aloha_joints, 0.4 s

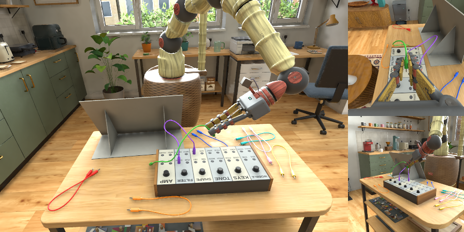R joints -30 44 22 66 -45 85 -40, 649 131 215, -1 -82 -57, -100 1 1, 10. Torso joints 246. Base. Camera 1210 -7 576, -88 1 -48, 3 100 -4
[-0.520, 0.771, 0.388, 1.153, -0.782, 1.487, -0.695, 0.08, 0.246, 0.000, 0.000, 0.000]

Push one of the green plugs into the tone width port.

[-0.576, 0.982, 0.403, 1.045, -0.875, 1.589, -0.578, 0.05, 0.246, 0.000, 0.000, 0.000]
